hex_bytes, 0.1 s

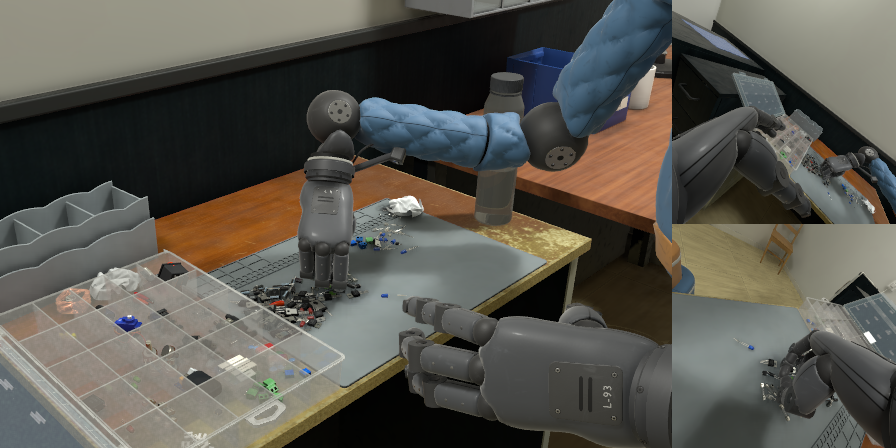R 0 509 870, -1 100 7, -13 6 -99, 0, tips 17 41 107, 24 50 108, 6 44 69, -13 40 61. L 118 299 464, -8 33 94, 100 -1 9, 96, tips 17 13 122, 29 -106 124, 6 -107 125, -18 -107 121. Camera 1266, 0 43 90, 100 -1 0

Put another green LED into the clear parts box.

7F37FE7C1800800800FFF8008008008008008008008007E87FF80D7F4800800800800800800000800800800800800800800800800800800800
